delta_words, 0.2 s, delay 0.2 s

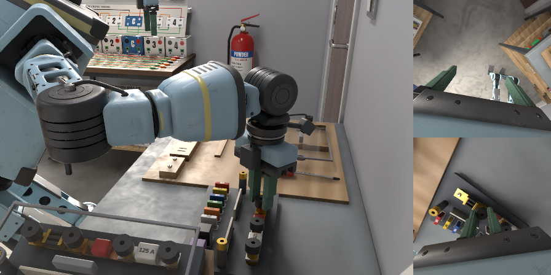R 101 392 636, -2 100 0, 59 1 -81, 24. L -209 208 1529, 0 100 0, 32 0 -95, 110. Base. Camera 1255, 0 39 92, 100 0 0

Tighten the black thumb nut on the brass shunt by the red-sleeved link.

R right 3 away 1 tipnear 1 cw 51 tipright 1 close 4 L right 1 B500500500
